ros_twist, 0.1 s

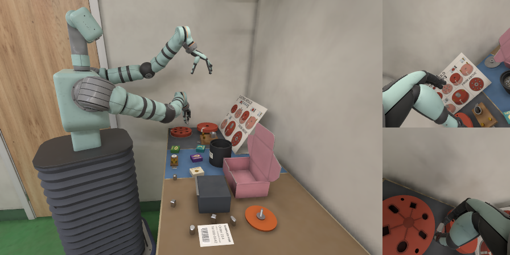R 577 114 107, 0 -1 -100, 84 54 -1, 10, tips 13 23 104, 13 53 106, 6 37 54. L 563 -79 442, 0 0 -100, -94 34 0, 81, tips 13 10 103, 18 -89 104, 3 -90 105. Base. Camera 29 -917 509, 46 81 -36, 87 -49 0

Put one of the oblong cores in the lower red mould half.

right_twist: {linear: {x: -0.003, y: 0.001, z: -0.015}, angular: {x: 0.18, y: 0.10, z: -0.54}}
right_gripper: {position: 0.000}
right_thumb: {thumb_x: -0.007, thumb_y: -0.010, thumb_z: 0.010}
right_index: {index_x: 0.000, index_y: 0.000, index_z: 0.000}
right_middle: {middle_x: 0.000, middle_y: 0.000, middle_z: 0.000}
left_twist: {linear: {x: 0.000, y: 0.000, z: 0.000}, angular: {x: 0.00, y: 0.00, z: 0.00}}
left_gripper: {position: 0.081}
left_thumb: {thumb_x: 0.000, thumb_y: 0.000, thumb_z: 0.000}
left_index: {index_x: 0.000, index_y: 0.000, index_z: 0.000}
left_middle: {middle_x: 0.000, middle_y: 0.000, middle_z: 0.000}
cmd_vel: {linear: {x: 0.000, y: 0.000}, angular: {z: 0.00}}
